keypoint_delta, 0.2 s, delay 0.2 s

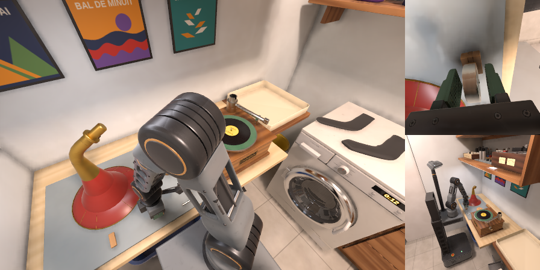R -181 658 239, -6 100 -3, 53 0 -85, 40. Base. Camera 714, 0 72 69, 100 0 0

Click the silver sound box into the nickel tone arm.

R500505500521499466478499533 B500500500
